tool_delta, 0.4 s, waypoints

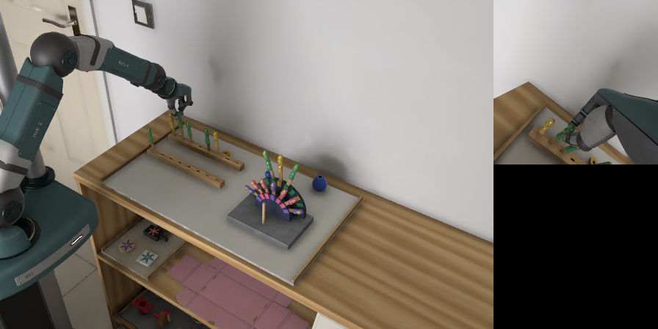R -209 943 1462, -3 99 11, 61 -7 79, 3, tips 15 30 125, 17 52 126, 7 43 73. Base. Camera 1075, 0 62 79, 100 0 0

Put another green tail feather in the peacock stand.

R482464469498496497497t500504499i499501499m500500500 B500500500
